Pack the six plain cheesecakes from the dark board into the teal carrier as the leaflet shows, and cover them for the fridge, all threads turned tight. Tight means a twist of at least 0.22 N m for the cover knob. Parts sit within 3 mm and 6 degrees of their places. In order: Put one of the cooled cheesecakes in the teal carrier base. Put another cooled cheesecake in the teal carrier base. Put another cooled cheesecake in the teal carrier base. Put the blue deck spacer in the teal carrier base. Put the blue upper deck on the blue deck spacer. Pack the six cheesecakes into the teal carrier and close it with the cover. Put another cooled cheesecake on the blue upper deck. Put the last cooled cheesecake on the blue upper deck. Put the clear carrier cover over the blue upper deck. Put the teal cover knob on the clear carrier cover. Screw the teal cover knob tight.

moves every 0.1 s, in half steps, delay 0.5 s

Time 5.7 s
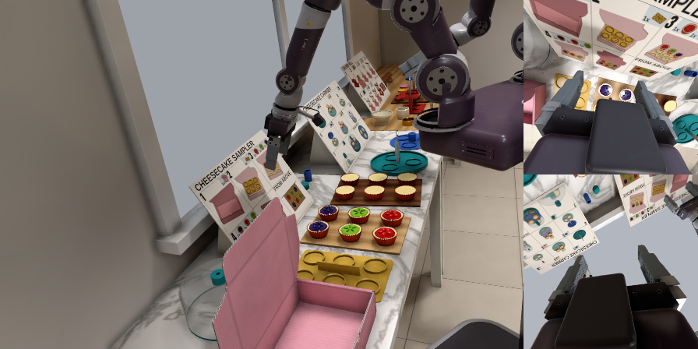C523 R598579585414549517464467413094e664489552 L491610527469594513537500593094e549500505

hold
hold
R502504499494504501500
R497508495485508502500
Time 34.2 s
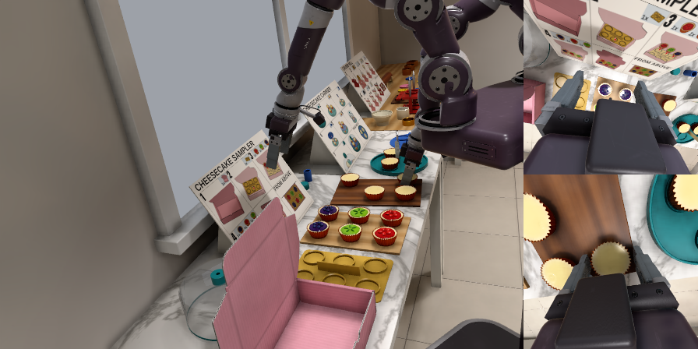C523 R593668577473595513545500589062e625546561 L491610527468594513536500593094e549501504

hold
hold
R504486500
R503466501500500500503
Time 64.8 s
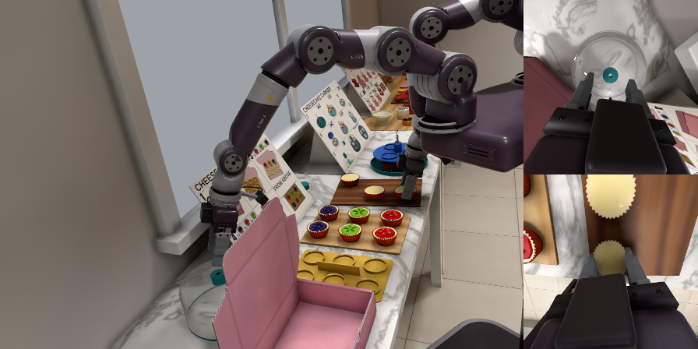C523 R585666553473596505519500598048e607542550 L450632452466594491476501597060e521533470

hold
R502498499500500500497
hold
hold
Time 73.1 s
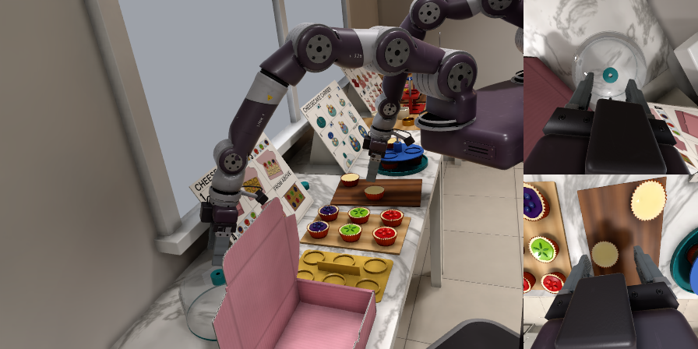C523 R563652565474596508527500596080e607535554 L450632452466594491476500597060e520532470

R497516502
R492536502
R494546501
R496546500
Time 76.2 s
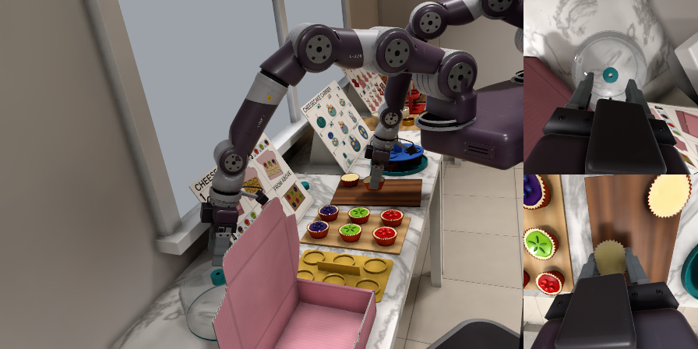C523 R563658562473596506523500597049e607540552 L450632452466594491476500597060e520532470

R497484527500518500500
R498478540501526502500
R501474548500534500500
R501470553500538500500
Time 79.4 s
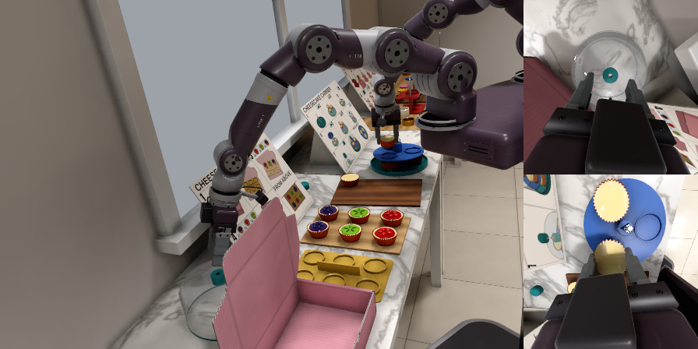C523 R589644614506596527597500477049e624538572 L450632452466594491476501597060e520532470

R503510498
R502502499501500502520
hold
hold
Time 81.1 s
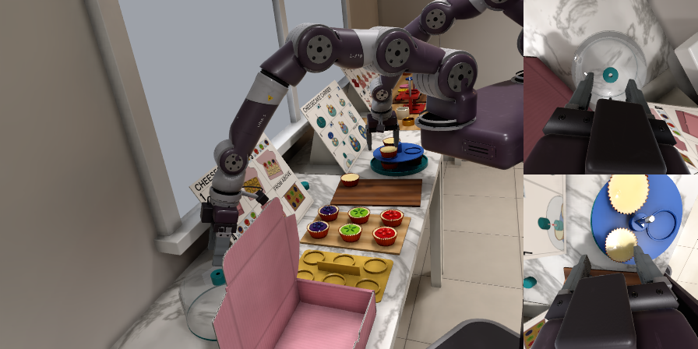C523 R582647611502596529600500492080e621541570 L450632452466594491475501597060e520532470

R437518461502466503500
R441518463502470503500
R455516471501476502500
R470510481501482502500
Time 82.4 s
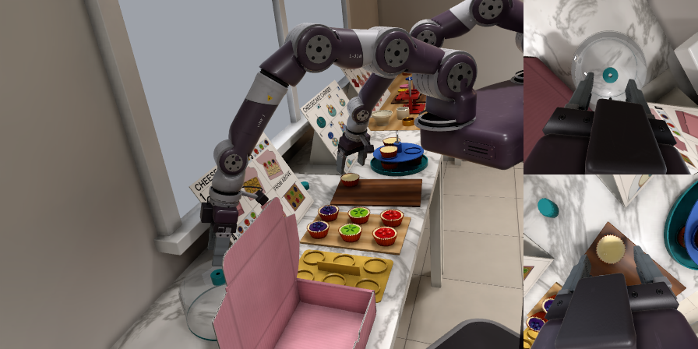C523 R550654591484594530588500547080e607552559 L450632452466594491476501597060e520532470

R501540502
R503530501
R503516498
hold
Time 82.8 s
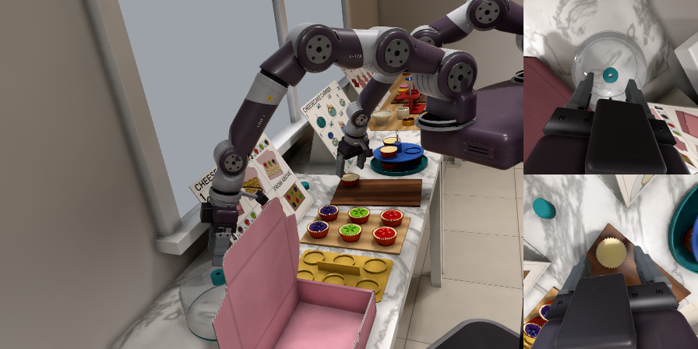C523 R549659593485594530589500547080e606556559 L450632452466594491476501597060e520532470

hold
hold
R503498501500498500467
hold
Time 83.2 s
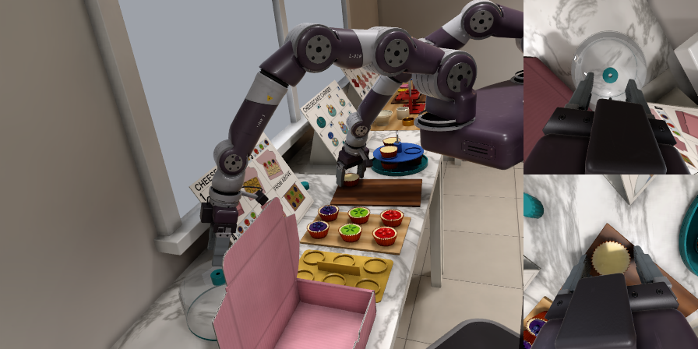C523 R549667594485594530589500546080e606564560 L450632452466594491476501597060e520532470

hold
R503502498500500500497
hold
hold
hold
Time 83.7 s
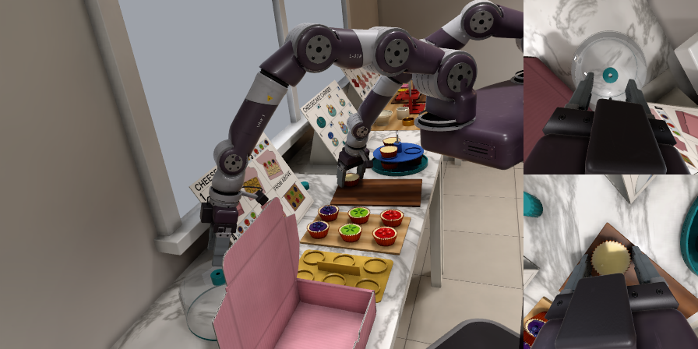C523 R549667593484594530588500547059e606565560 L450632452466594491476501597060e520532470

R504500500
R504496500
R503478501500500500503
R502460499
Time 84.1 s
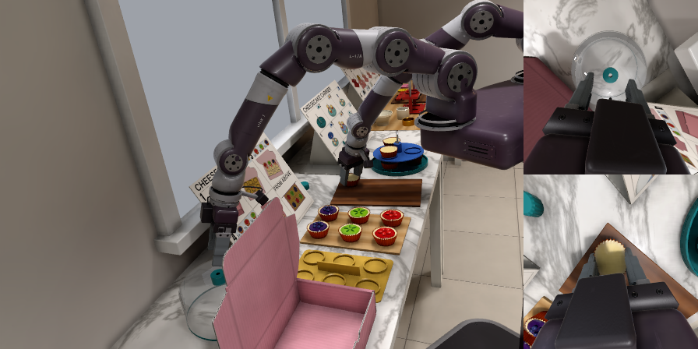C523 R549667593484594530588500547047e606565560 L450632452466594491476501597060e520532470

R502452499500500500497
R502456499
R502474499
hold
hold
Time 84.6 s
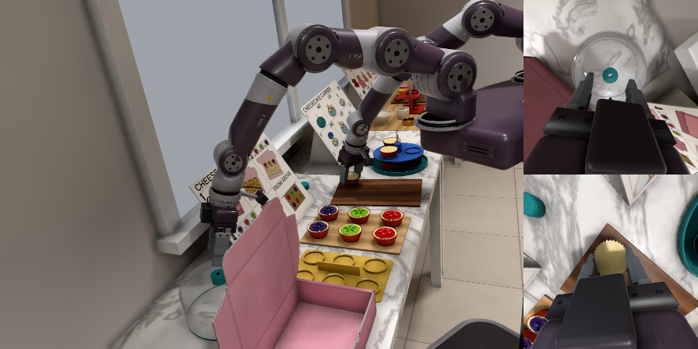C523 R549664594484594530588500547051e606563560 L450632452466594491476501597060e520532470

hold
hold
R521484497
R544472495
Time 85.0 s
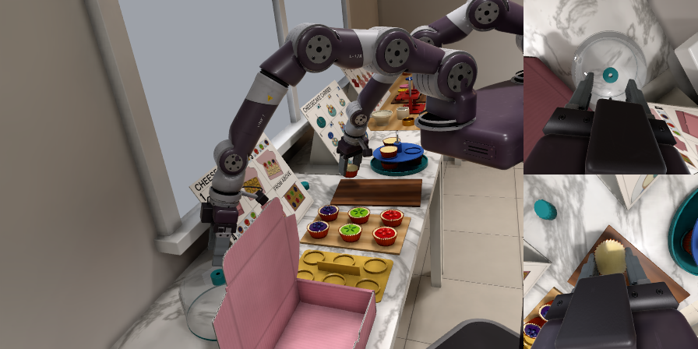C523 R549657593484594530588500547049e606556560 L450632452466594491476500597060e520532470

R564460495499496503500
R580450497
R587446502499496498500
R590446507501494497500
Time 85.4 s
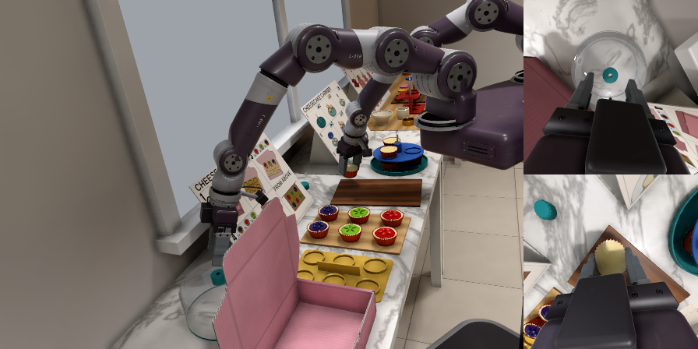C523 R549657593484594530588500547049e606556560 L450632452466594491476501597060e520532470

R593452515501494497500
R595460523499496498500
R597478531499496498500
R596498541499494498500
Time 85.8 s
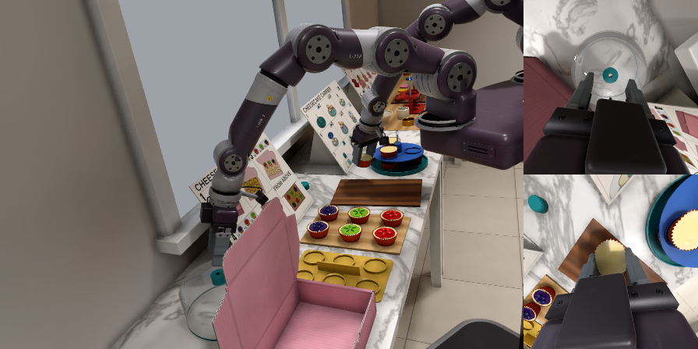C523 R564648593482594529587501549049e614543560 L450632452466594491476500597060e520532470

R592510550499494498500
R587512557500494500500
R579514563502494499500
R569514561502496499500
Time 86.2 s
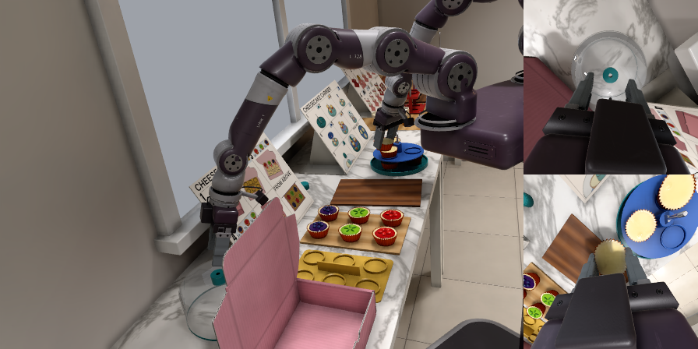C523 R583638597481594529585501553049e628529561 L450632452466594491476500597060e520532470

R554510552499498498500
R537506539
R519502521502500499500
hold
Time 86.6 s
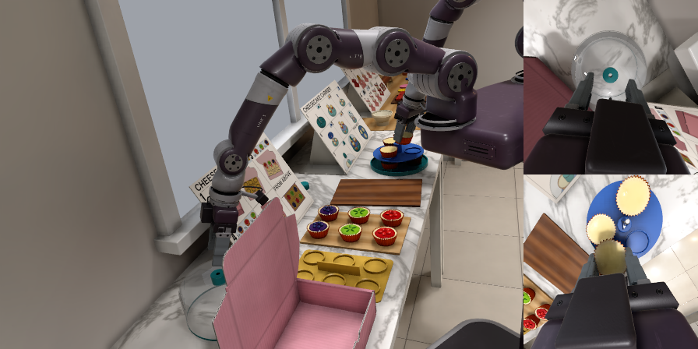C523 R602641608479594527582501558049e638527568 L450632452466594491476500597060e520532470

hold
hold
hold
R502518499
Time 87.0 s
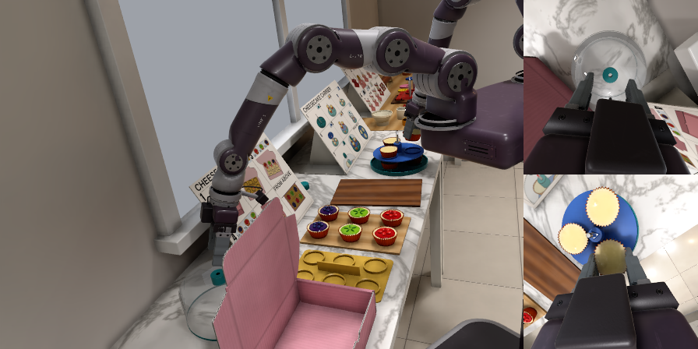C523 R612643618480594526581501559049e642527578 L450632452466594491476501597060e520532470

R499534498
R499540498
R499538498
R501532497
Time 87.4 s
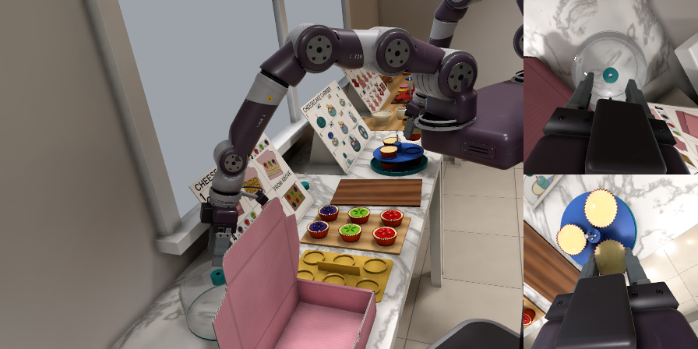C523 R612643618480594527581500559049e643527578 L450632452466594491476500597060e520532470

R503522498
R503510498
R503502501500500500520
hold
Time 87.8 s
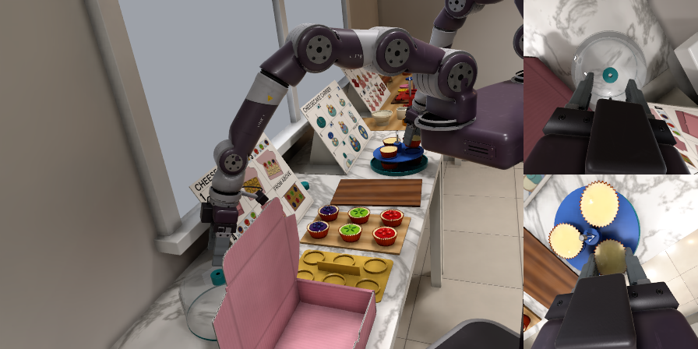C523 R611651618480594527581500559049e642534578 L450632452466594491476501597060e520532470

R502498499
hold
hold
hold
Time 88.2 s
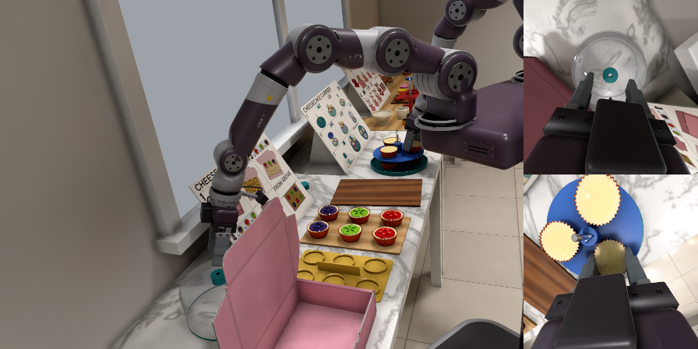C523 R611655618480594527581500559050e642539578 L450632452466594491476501597060e520532470

R503482501 L497514499
R503464498 L495534499
R503444493501498502500 L495544499501500502500
R505434488 L496544498
R507436477500498500500 L501538497
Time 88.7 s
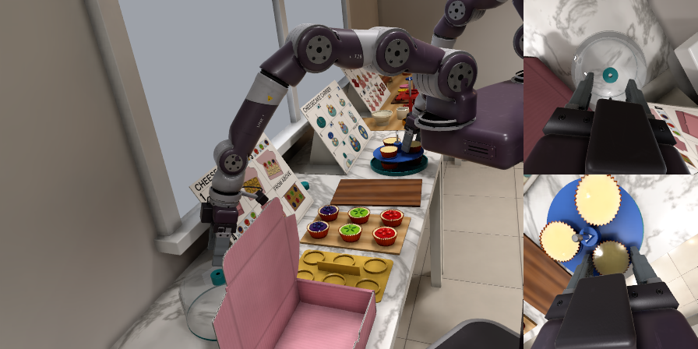C523 R611655618480594527581500559069e642539578 L450632452466594491476501597060e520532470

R511444468500496500500 L504530500
R513466467500494500500 L503514501
R510486471
R508498482
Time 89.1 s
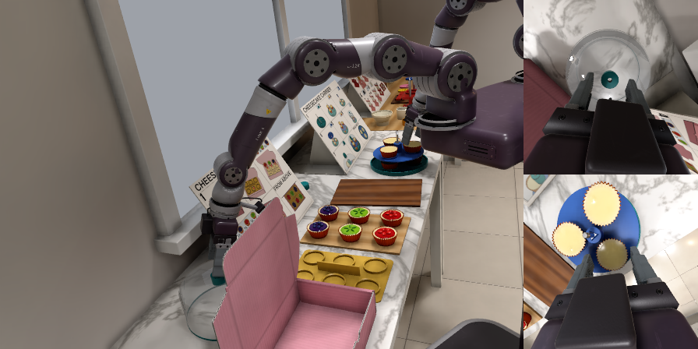C523 R612646617479594527580500560069e643532577 L448640452466594491476500597060e518538469

hold
hold
L502498499500500500461
hold
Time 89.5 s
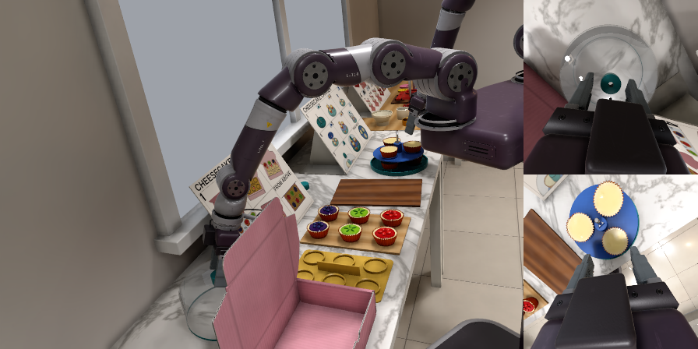C523 R613636611478594527578500562069e646521571 L448645452466594492476500597060e517544469

hold
hold
L503494501
L503476501
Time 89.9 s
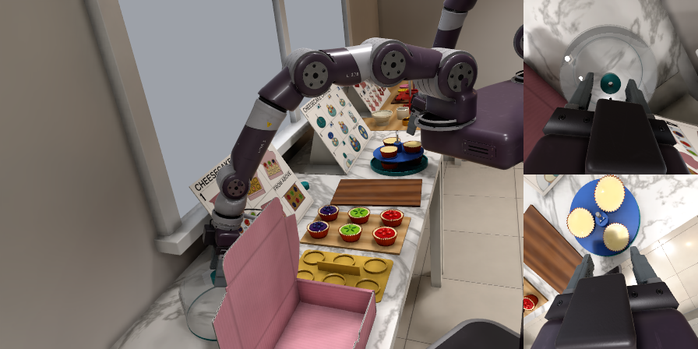C523 R614636609478594527578500562069e647521569 L448645452466594491476500597060e517544469

L502456499
L502448499
L503454501
L504472500
R502498499 L502488499
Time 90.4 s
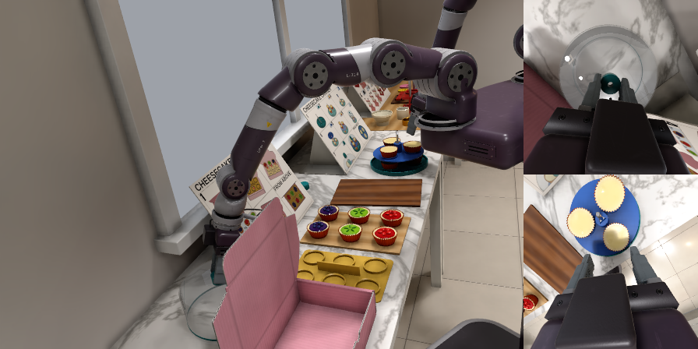C523 R614636609478594527578500562069e647521569 L448645452466594491476500597035e517544469

hold
hold
L502470499
L503442501
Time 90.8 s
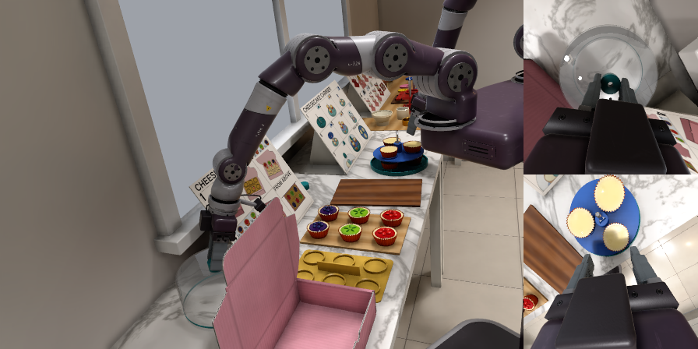C523 R614636609478594527578500562069e647521569 L448636452466594491476500597035e519537469

L503416501
L502398499
L502388499
L502386499
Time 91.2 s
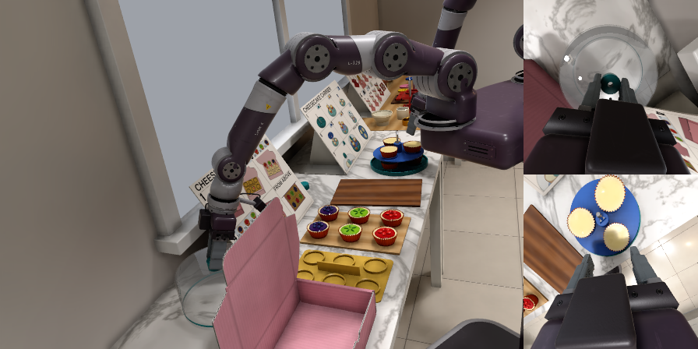C523 R614636609478594527578500562069e647521569 L448635452466594491476500597035e519536469

L500386500
L501386502
L511388510
L523398523500504500500
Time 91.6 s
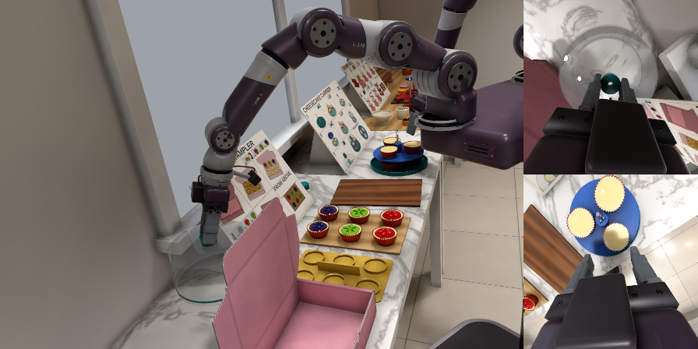C523 R614636609478594527578500562069e647521569 L448616452466594491475500597035e523525470

L547432549500508500500
L568466571500512500500
L578486581500514500500
L579496583502516499500
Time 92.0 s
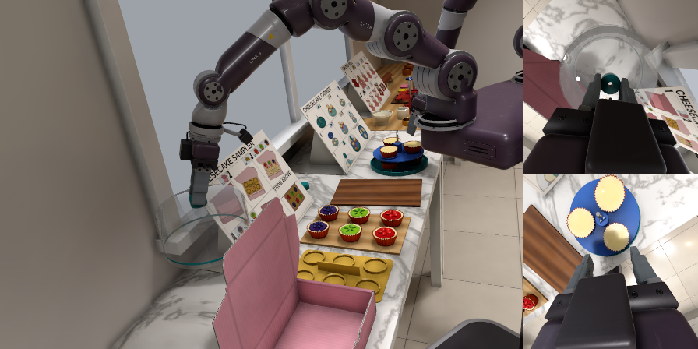C523 R614636609478594527578500562069e647521569 L449592452466594491475500597035e530514472

L579504583501518497500
L578510581501518497500
L578518581502518499500
L578524581502520499500
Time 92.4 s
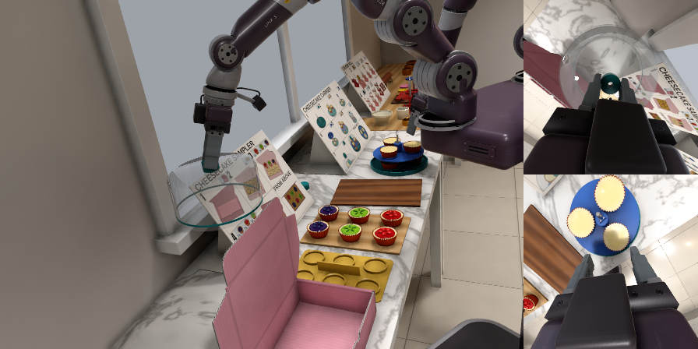C523 R614636609478594527578500562069e647521569 L459580464464593493482501598035e541501478

L579530579501522497500
L578536577501524497500
L573542576500524500500
L567544570500522500500
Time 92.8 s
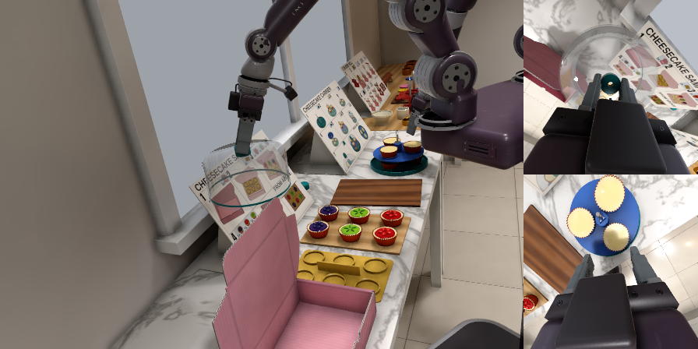C523 R614636609479594527578500562069e647521569 L476582482464593497494501600035e554492485

L555536553501518497500
L540524537501514497500
L523512519502508499500
L509502507
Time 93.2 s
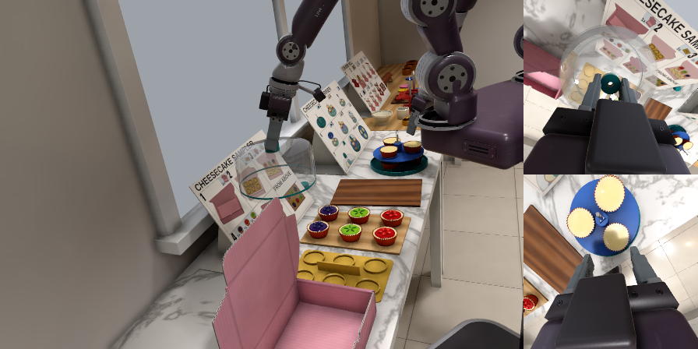C523 R614636609478594527578500562069e647521569 L492590499464593503511501599035e562489491

hold
hold
B500500499
B501498491
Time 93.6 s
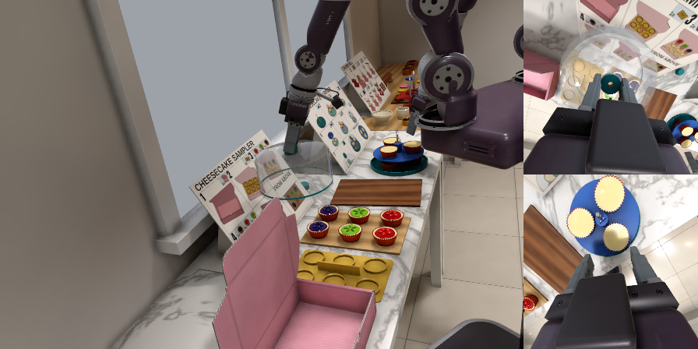C523 R614636609478594527578500562069e647521569 L501597510465593507523501597035e563489495

B502494476
B504490460
B505487446
B505484437
B505483434
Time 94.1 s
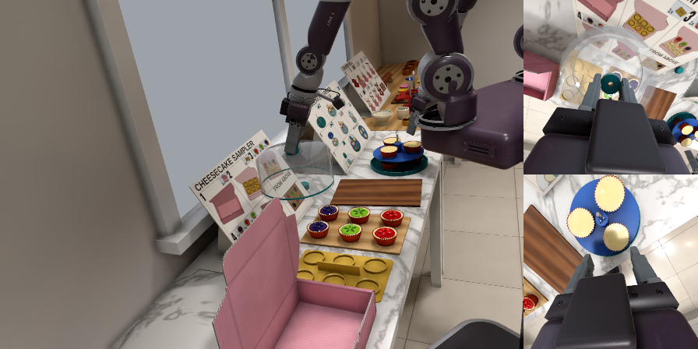C523 R614636609478594527578500562069e647521569 L502597510466594508523500597035e563489495

B506484436
B505486442
B504488453
B503492468
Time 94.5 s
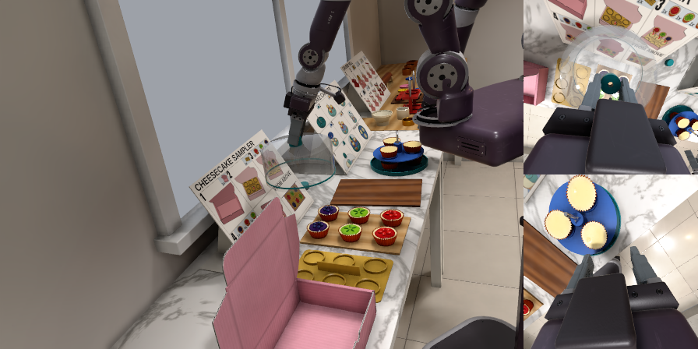C523 R629636615482594529585500553069e657521571 L506597529467594512534500594035e566489507

B501496484
hold
hold
hold
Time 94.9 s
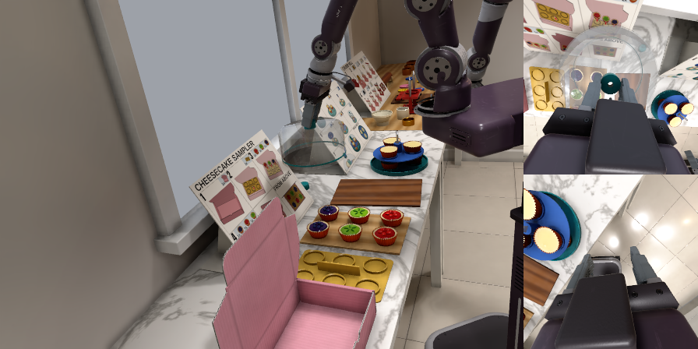C523 R657636620487594532593500536069e676521572 L520597560470594518551500586035e573489526

hold
hold
hold
hold
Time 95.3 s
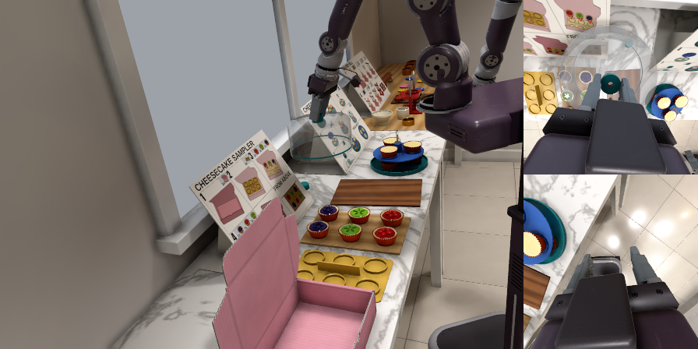C523 R666636621489594533595501530069e682521571 L526597569471593520557500582035e577489532

hold
L525496504500506500500
L554496512500514500500
L579496520500522500500
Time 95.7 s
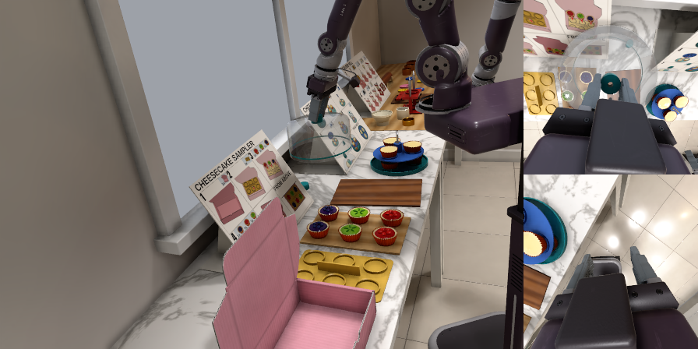C523 R665636621489594533595500530069e682521572 L525597568471594520557500582035e577489532

L598496528500528500500
L606498537500532500500
L607498543501532497500
L606500549501534497500
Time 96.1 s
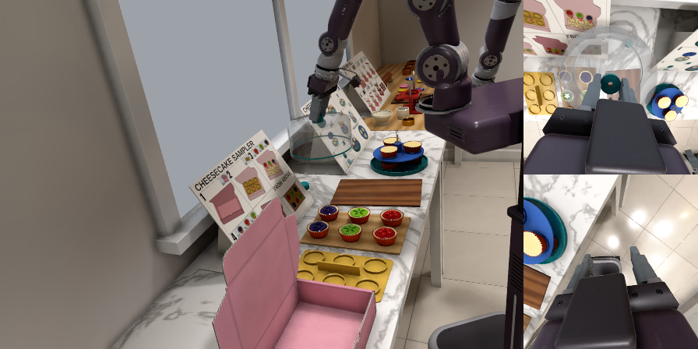C523 R665636621490594533595500530069e682521572 L527597569471594520558500581035e578489532

L605504556502534499500
L601506561502534499500
L599508565501534497500
L595514569501534497500
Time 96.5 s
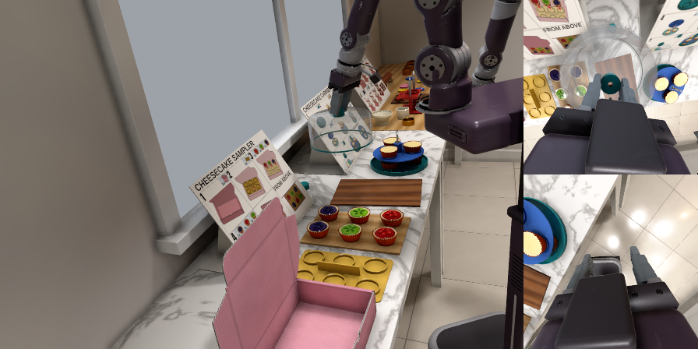C523 R665636621489594533595500530069e681521571 L546597575475593525573501568035e587487531

L589516573502534499500
L584518576502534499500
L577518580501534497500
L570520579501530497500
